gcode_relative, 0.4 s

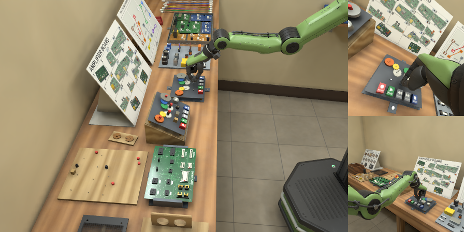R 707 -295 56, 2 5 -100, 92 -40 0, 0, tips 15 41 123, 17 53 124, 7 45 63, -10 42 56. Base. Camera 963 935 894, -10 -76 -64, -99 15 -2

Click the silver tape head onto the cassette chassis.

G91 G1 X0.0 Y0.2 Z-4.4
